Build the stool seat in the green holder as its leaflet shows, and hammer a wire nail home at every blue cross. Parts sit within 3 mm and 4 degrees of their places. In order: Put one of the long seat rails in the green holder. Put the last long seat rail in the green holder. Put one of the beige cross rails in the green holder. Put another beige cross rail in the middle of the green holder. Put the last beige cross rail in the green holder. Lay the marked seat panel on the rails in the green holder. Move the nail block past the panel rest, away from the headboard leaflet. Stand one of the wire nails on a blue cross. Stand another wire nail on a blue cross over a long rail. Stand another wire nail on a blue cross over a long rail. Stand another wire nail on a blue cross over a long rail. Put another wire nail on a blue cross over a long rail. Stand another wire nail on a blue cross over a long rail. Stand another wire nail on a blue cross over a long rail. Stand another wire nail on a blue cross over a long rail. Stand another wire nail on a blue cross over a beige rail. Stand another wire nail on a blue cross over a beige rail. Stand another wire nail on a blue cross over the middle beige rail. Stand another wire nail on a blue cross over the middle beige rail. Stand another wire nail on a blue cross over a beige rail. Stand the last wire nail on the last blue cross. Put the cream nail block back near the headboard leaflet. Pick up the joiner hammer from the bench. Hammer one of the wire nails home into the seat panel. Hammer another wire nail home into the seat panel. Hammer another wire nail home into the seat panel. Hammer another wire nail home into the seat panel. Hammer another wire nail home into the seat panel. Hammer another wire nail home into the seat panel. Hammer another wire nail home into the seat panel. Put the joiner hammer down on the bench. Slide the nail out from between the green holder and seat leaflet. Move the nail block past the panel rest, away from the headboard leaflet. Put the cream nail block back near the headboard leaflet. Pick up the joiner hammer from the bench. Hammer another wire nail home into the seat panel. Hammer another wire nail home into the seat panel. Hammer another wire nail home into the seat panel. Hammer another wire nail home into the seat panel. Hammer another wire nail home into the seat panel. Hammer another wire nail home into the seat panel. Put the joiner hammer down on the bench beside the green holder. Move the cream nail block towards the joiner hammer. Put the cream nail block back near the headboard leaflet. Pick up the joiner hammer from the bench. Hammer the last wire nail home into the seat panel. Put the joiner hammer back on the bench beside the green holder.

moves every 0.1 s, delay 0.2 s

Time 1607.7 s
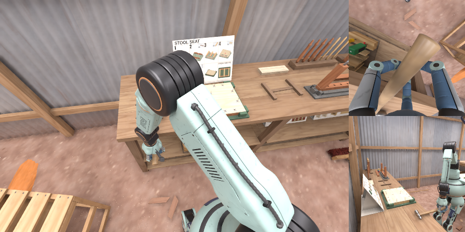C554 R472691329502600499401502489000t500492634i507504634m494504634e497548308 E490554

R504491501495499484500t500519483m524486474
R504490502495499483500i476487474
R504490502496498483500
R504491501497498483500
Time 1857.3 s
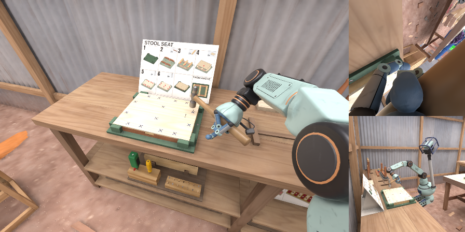C541 R528600341435566463448425458026t500499636i484489578m538478557e560541280 E517541

R502437504525495500500
R500508496501501497500
R497597493471508495500
R498546500487503499500
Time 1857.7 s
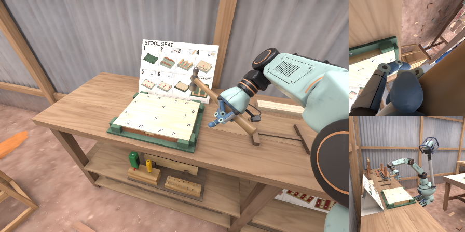C540 R528586343436572474449435444026t500499636i484489578m538478557e559534274 E517541

R503424506526494503500i530522443
R500451499512496500500
R497561494477504496500
R498571499475505497500
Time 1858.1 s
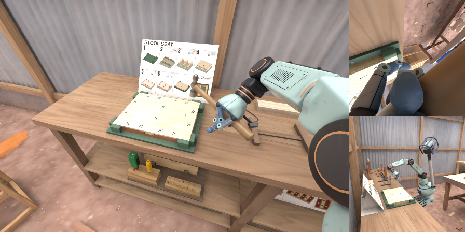C541 R528587343436573475449435443026t500499636i484489578m538478557e559535275 E517541

R502458505513496502500
R503430500519495502500
R499523496490502498500
R497583496472506496500i530522442
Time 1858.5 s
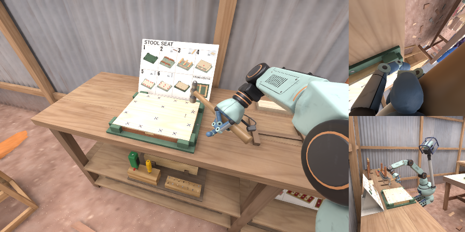C541 R528597342436570468447430452026t500499636i484490578m538478556e559537276 E517541

R500496503501499501500
R505419502525494503500
R500488498500499499500
R497585494470506495500
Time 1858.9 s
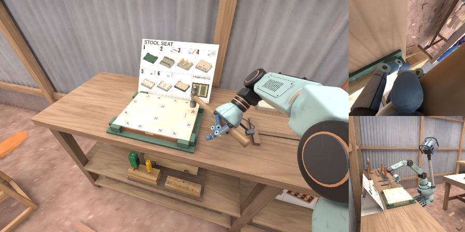C541 R528595342436571470448431450026t500499636i484490578m538478557e559539277 E517541

R498532502489502499500i529523442
R504420506526495503500m444527459
R500458499508497501500
R497571493474505496500
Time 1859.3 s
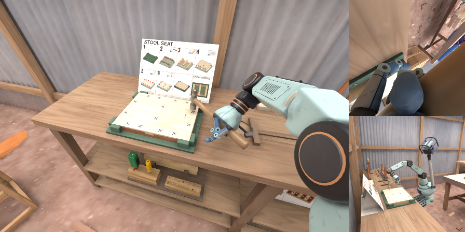C541 R528599342436570468447430453026t500499636i484490578m538478557e559540278 E517541

R498562499479504497500
R503444505518495503500
R502436500516495502500
R498536495486503497500
